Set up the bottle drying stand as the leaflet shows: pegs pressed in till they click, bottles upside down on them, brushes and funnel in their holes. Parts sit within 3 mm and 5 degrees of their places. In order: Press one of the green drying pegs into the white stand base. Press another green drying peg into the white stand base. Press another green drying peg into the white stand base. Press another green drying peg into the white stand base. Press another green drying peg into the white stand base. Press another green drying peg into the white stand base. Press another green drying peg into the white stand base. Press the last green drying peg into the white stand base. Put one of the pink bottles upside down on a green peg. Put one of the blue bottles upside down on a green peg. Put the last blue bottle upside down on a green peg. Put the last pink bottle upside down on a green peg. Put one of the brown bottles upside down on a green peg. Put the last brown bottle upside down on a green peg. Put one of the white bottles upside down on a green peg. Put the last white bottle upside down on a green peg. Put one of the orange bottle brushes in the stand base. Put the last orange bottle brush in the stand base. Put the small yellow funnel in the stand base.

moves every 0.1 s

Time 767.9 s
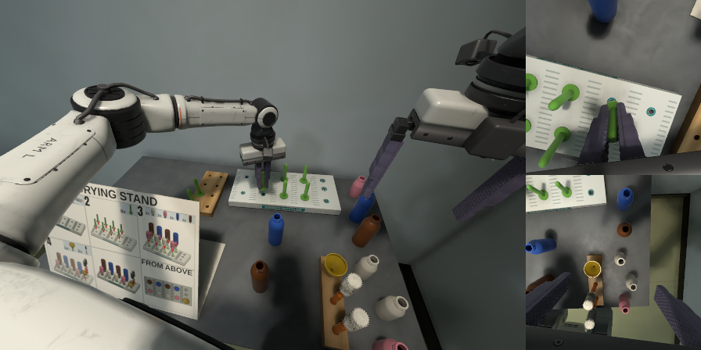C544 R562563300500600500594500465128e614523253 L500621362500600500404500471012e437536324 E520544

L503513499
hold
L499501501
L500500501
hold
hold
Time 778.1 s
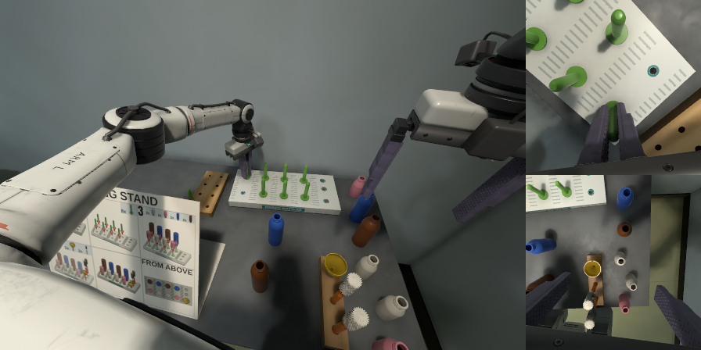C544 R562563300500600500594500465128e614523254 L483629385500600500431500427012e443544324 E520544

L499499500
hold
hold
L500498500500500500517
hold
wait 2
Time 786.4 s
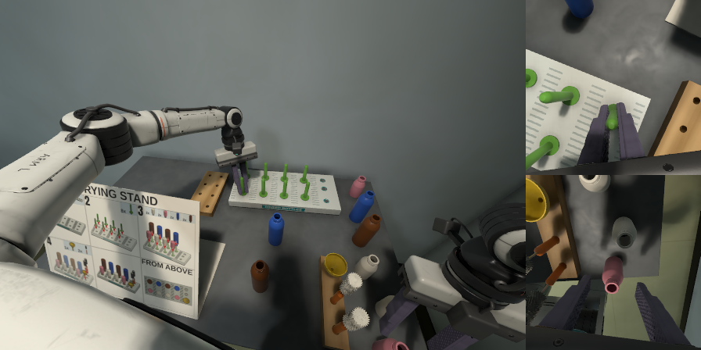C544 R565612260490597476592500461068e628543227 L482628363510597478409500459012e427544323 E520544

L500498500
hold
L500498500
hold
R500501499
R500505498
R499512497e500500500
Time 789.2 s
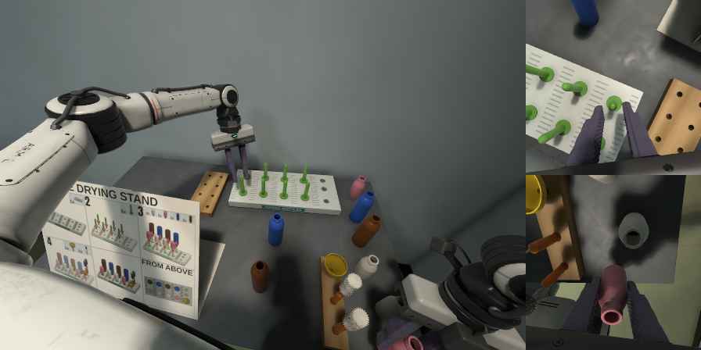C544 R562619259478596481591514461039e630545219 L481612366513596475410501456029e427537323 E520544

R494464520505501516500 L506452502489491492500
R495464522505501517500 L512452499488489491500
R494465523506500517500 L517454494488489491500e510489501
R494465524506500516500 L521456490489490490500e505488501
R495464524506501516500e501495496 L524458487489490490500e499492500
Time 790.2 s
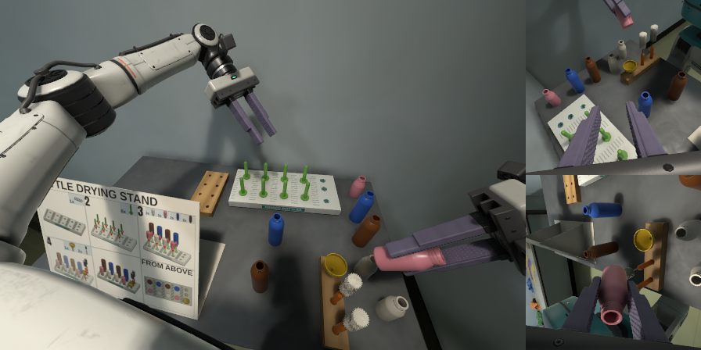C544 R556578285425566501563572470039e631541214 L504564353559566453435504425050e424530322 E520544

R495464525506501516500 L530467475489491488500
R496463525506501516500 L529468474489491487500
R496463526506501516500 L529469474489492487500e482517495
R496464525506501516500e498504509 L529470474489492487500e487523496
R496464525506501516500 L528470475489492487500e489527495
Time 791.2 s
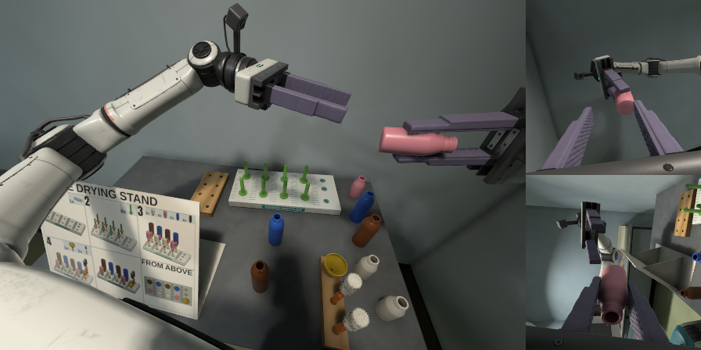C544 R552539311401511511510599489039e626547232 L534532327591513460460495408062e413551317 E520544

R499475515504501512500 L520492489495497493500
R499485509502501508500 L512498494
R500493504 L506500497
R500498501501500501500
hold
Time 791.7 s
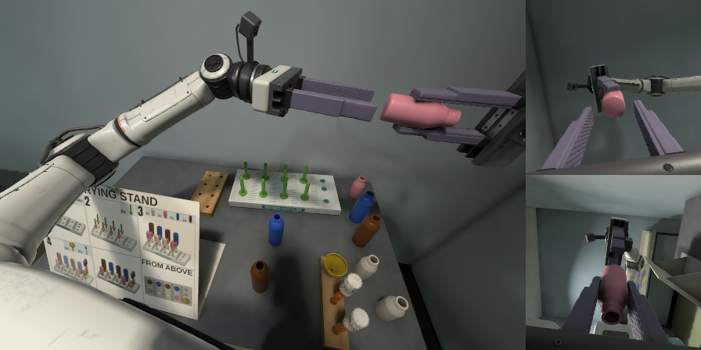C544 R552529317401495512494600495039e624549236 L542529322593503462463493407062e416554318 E520544

hold
hold
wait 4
L506500498
L513500494
L522500490
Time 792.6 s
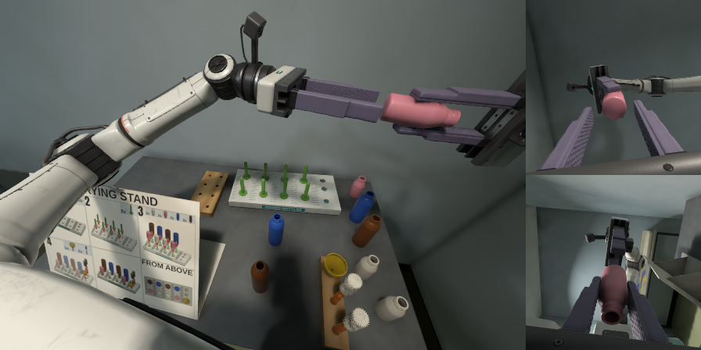C544 R552529317401495512494600495039e624549236 L545529321593503463463493407062e418554318 E520544

L527501488
L521501492
L512500496e507495503
Le501497501
L501500500
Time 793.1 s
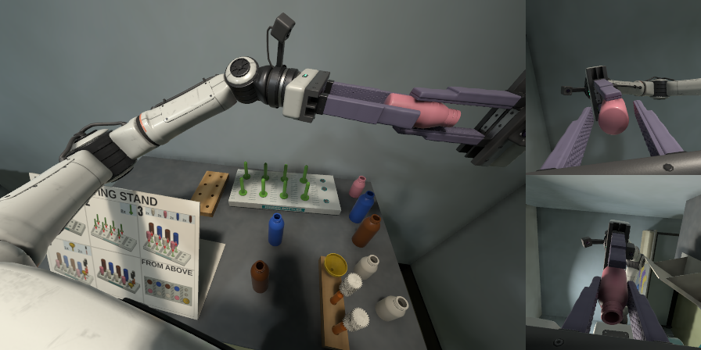C544 R552529317401495512494600495039e624549236 L554529317593503462463493407062e425553320 E520544

hold
L500500500500500500460
L500500500500500500460
L500500500500500500460
hold
hold
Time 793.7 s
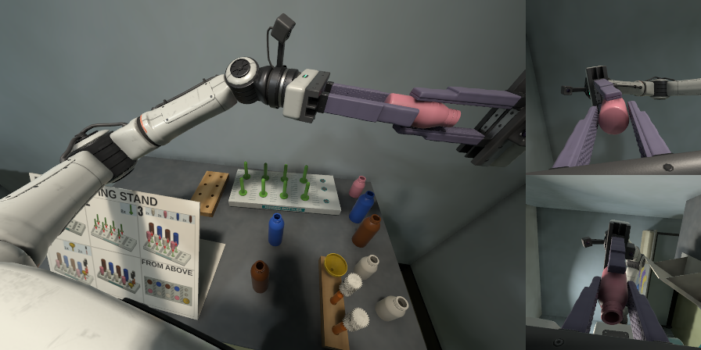C544 R552529317401495512494600495039e624549236 L554529317593503462463493408039e425554320 E520544

L500500500500500500460
L500500500500500500490
L500500500500500500490
R500500500500500500523 L500500500500500500490
hold
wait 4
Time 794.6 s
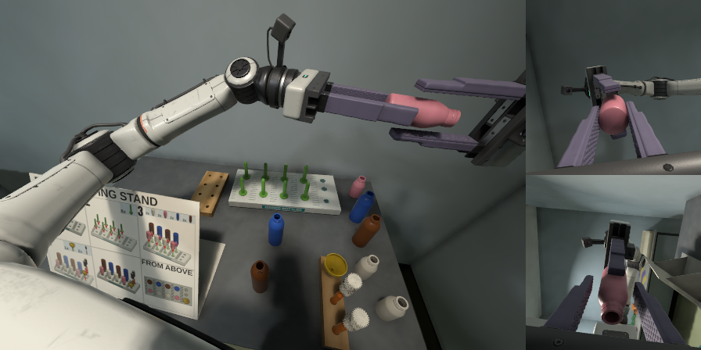C544 R552529317401495512494600495062e624549236 L554529317593503462463493408039e425554320 E520544

R501500500 L499499500
R507501499 L495499502
R515501498 L489500504501500500500
R525503497499500498500 L482501508502500503500
R531507497499500495500 L475503511503500507500
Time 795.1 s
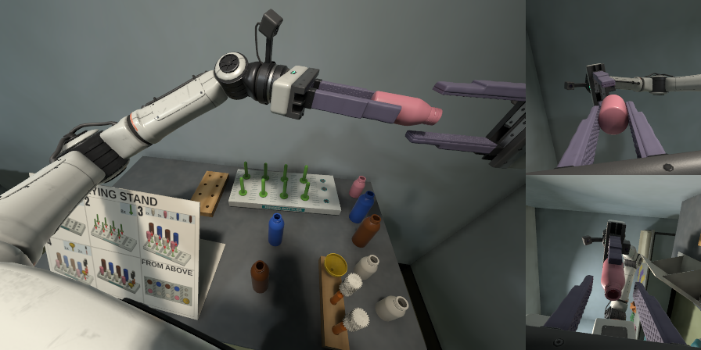C544 R560530316401497512497600494062e625549235 L548530320593507463463493407039e421553320 E520544

R524517498498501489500 L471507514505501511500e482479499
R511526499496502484510 L469512516506501515500e483475499
R497531500496502482500e503487497 L468515518507501516500e486476499
R487531501496501482500e502486499 L469517518507500517500
R480529503496502482500 L469518518507500517500
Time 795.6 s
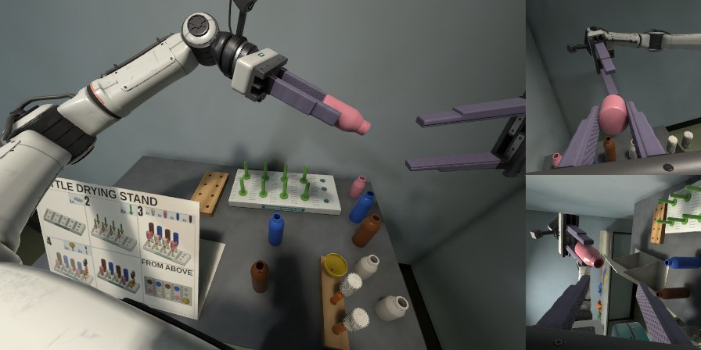C544 R562544316404525514523597488072e626543233 L532536328587534464464494407038e412541319 E520544

R476528503496502481500 L469520520507501517500
R474526503496502481500 L470521520507501516500
R473525504496502482500 L471522520507500516500
R472525503496502482500 L471523520507500517500
R472525503496502481500 L471524520507501517500
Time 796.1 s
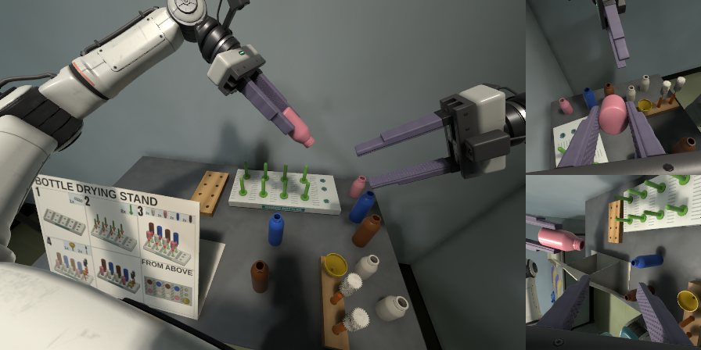C544 R546560318422560514557579478072e624537239 L514549340569566471465495407038e411534318 E520544

R472524503496502481500 L472525519508501517500e502487500
R471524503496502482500 L472526519508500517500e503488501
R471524503496502482500 L472526520507500516500e502491500
R471525503496502482500 L473527520507500516500
R472526503496503482500 L474528519507501517500
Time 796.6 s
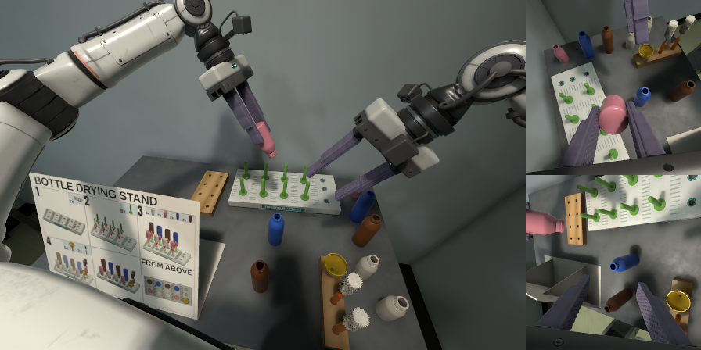C544 R530574320448585510580552470072e614527254 L498564351545587481465497406038e413529319 E520544

R472526503496503482500e466479532 L475528518507501517500
R472527503496502482500e459480533 L476529517508500516500
R472527503496502482500 L476530517508500516500
R473529502496502482500 L478531516507500517500
R475531502496502482500 L481531515507500516500
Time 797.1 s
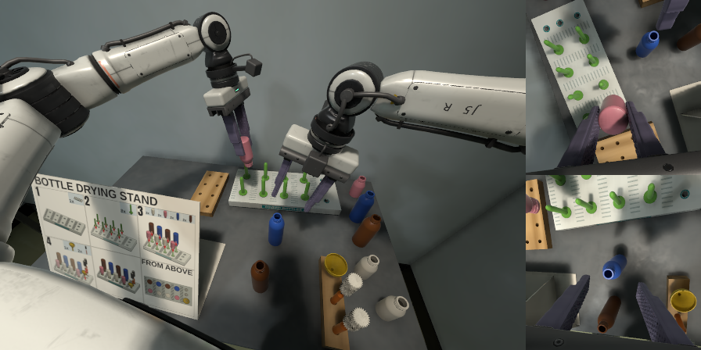C544 R515589321481598504591519464072e590518272 L485580361515599493465499406038e416528320 E520544

R480532502497502482500 L484532512507501515500
R485531501497502484500 L488532508506501512500
R492524500498502491500 L494524504503500507500
R497515500 L499513501
L501505500
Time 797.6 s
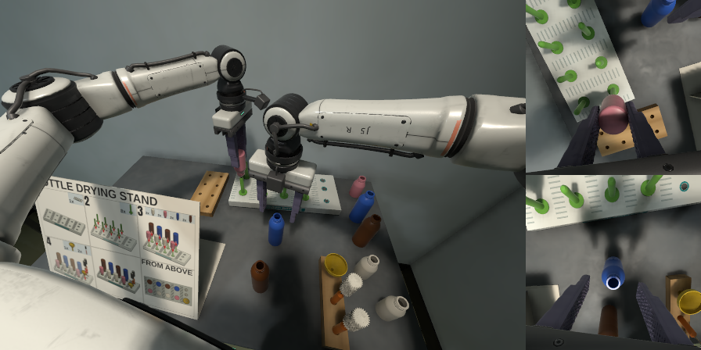C544 R509602322500600500592500460072e570521280 L481593364500600499464500407038e419531321 E520544

R500501500
R500500500
L500500500
R500501500 L500501500
R500505500 L500507500e498499499
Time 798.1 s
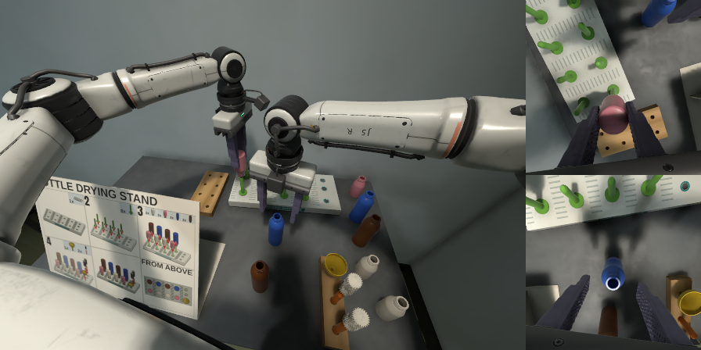C544 R509603322500600500592500461072e570521280 L481594364500600500464500407038e419532321 E520544

R500512500 L500515500
R500524500 L501529500501500500500
R500534500500499499500 L500542500
R500534501 L499542500
R500528501 L500533500500500500500
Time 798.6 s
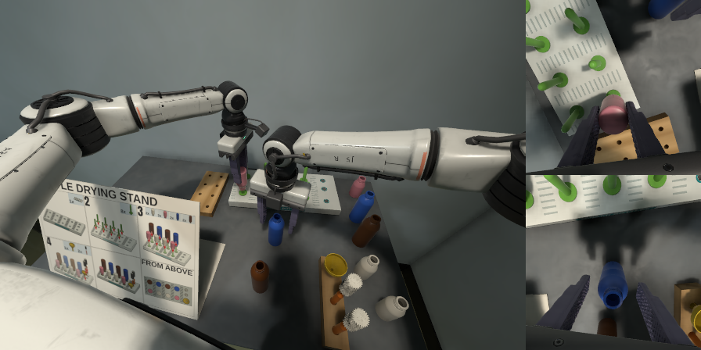C544 R509618322501600500592499461072e569529281 L481612364500600500464500407038e419538321 E520544

R500518500 L501520500
R500510499 L500509500
R500504500 L500503500
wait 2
R500500500500500500460 L500502500500500500519
R500500500500500500460
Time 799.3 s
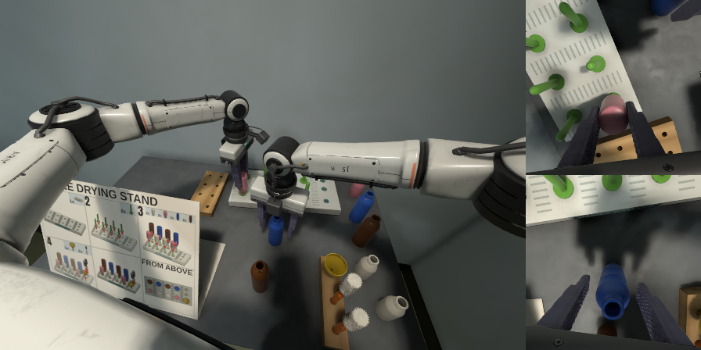C544 R509622322500600500592500461072e568532282 L481616364500600500464500407038e420541321 E520544

R500500500500500500460
hold
R500499500500500500460
R500499500500500500490
R500499500500500500490 L500498500
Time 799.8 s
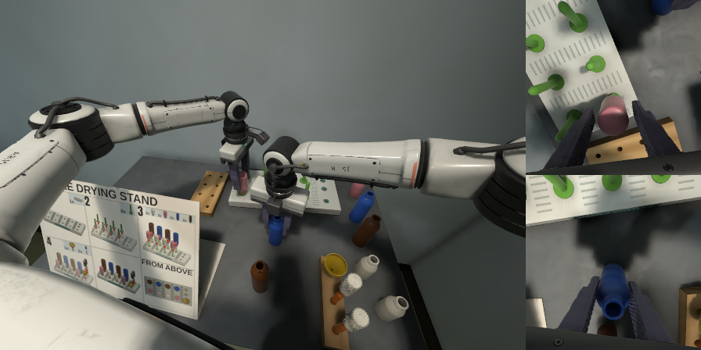C544 R509621322501600500592500461043e568532281 L481616364500600500464500407057e420541321 E520544

R500495500500500500490 L500493500
R500489500500500501500 L500485500
R501480500500501506500 L501474499499499497500e496486500
R503472501501501510500 L502467498497498494500
R506469501501501514500 L506465495495497490500
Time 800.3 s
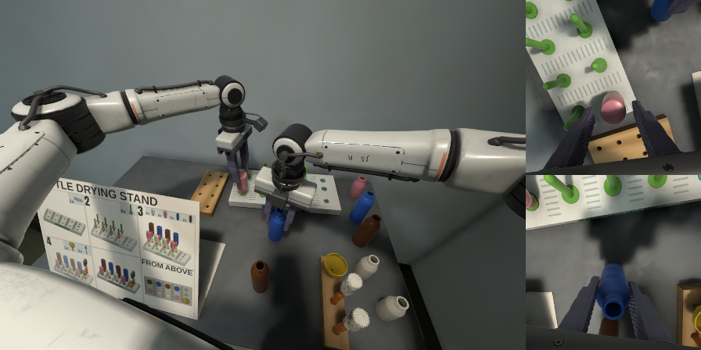C544 R510613322492600501592508461043e575528280 L482605363505600498466500406057e417536321 E520544

R508470501501501517500e541495485 L510467491494495486500
R510471502501501517500 L511468489493494484500
R511471501501501517500 L512467488493494484500
R512471501501501517500 L513467487493495484500
R513471502501501517500 L514468486493495484508
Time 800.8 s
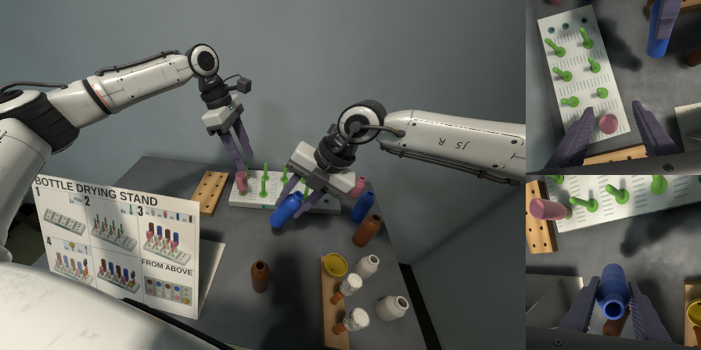C544 R515598322464593504585534459043e597528269 L487589358531595489475497403057e409535317 E520544

R514471501501500518500 L515468486492494483500
R514470501501500518500 L515468486492494483500
R515470502501501517500 L515468485493495484500e485500492
R515470502501501517500 L515467485493495484500
R516470502501501517500 L515467485493495484500
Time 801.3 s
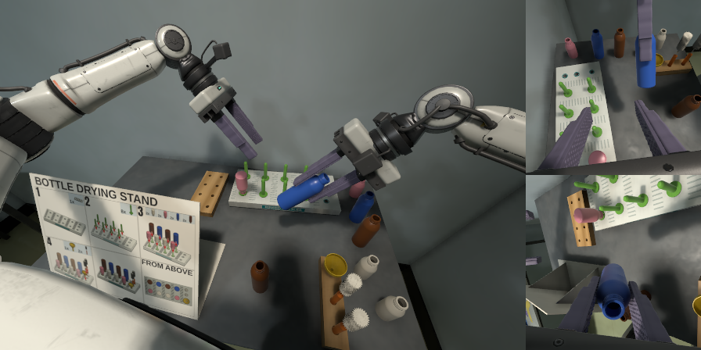C544 R524580323433574507566564460043e612536257 L496569349562576482484490402065e400536313 E520544

R516471502501501517500 L516469485493495483500
R516470502501501517500 L516469485493494483500
R516469502501501518500 L516469484493494484500
R517469501501501518500e509510486 L518469484493495484500
R518470502501501517500 L519470485493495483500e489505491
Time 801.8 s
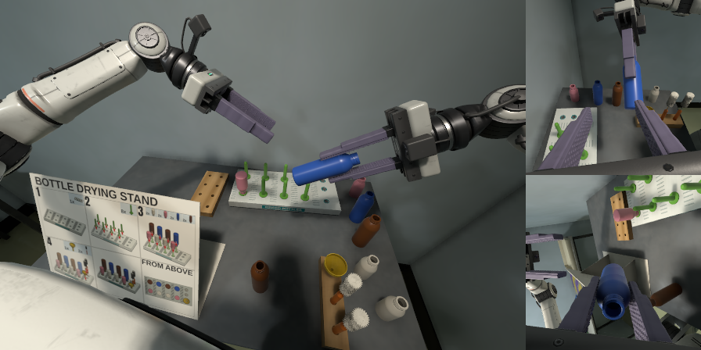C544 R532564324414550510543581460043e619543248 L504553341582554482490483402065e393539308 E520544

R518469502501501517500 L519471486493495483500e489503491
R517469502501501517500 L519472486493495483500
R518469502502501518500 L521472486493495483500
R518469502502501518500 L522473487493494483500
R518469502501501517500 L523476487493494484500
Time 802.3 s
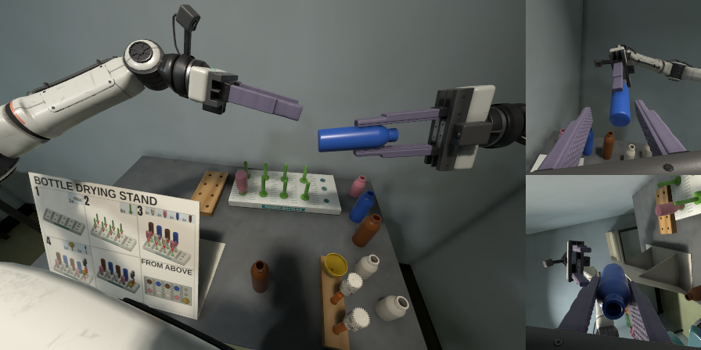C544 R543545325402516513510592462043e620549244 L517535333597520487493471405065e389542304 E520544

R518469501501500517500 L524479489493495484500
R518470501501500517500 L526482492493495484500e511524505
R517472502501501517500 L525487495494495486500e517528507
R513479501501501513500 L519492497497497491500
R507487501501501508500 L512497498
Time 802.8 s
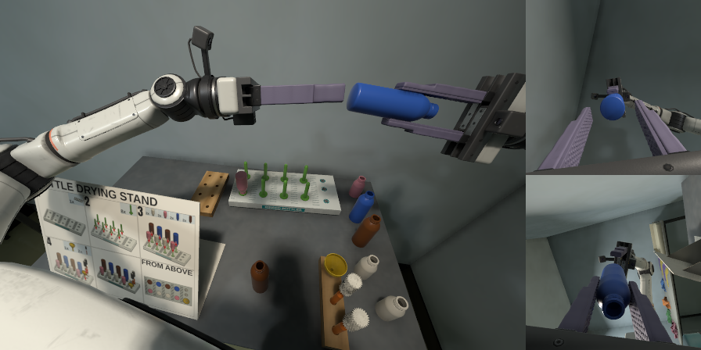C544 R552530326402486515482592464043e620554242 L530527329600494495493462408065e395552307 E520544

R503494501501500504500 L506499499
L502500500
hold
hold
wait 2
R499500500
